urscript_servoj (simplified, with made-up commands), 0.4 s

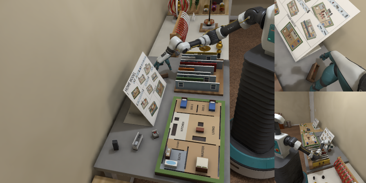R joints 11 50 92 32 -67 30, 486 -542 69, 0 0 -100, 89 -45 0, 96, tips 15 -10 124, 24 103 125, 7 103 126, -10 40 66, -22 39 60. Torso joints 331. Base. Camera 1408 619 1078, -39 -68 -62, -81 58 -12
servoj([0.1966, 0.8658, 1.6135, 0.5512, -1.1773, 0.5320])
rq_move(0)
set_thumb([0.015, -0.010, 0.124])
set_index([0.024, 0.103, 0.125])
set_middle([0.007, 0.103, 0.126])
set_ring([-0.010, 0.040, 0.066])
set_little([-0.022, 0.039, 0.060])
set_torso([0.331])
set_base([0.000, 0.000, 0.0000])

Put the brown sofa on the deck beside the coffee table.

servoj([0.1901, 0.7994, 1.5323, 0.5033, -1.1019, 0.4893])
rq_move(35)
set_thumb([0.015, -0.001, 0.125])
set_index([0.024, 0.097, 0.126])
set_middle([0.007, 0.096, 0.126])
set_little([-0.021, 0.039, 0.059])
set_base([0.000, 0.000, 0.0002])
